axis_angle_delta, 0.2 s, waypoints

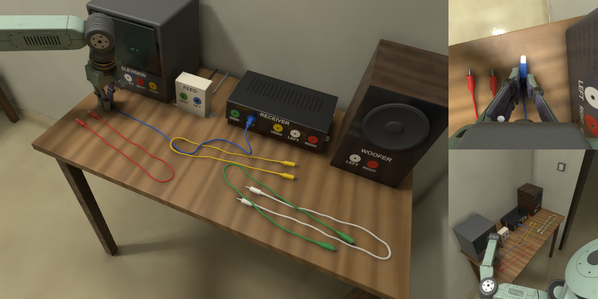R 768 -85 801, 5 19 -98, 96 -27 -1, 12. Base. Camera 163 -636 1447, 64 17 -75, 33 -94 6

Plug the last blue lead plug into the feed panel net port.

position: 0.1 -0.1 1.1; rotation: -0.18 -0.97 0.18 0.3; gripper: 0.0
base: 0.0 0.0 0.0
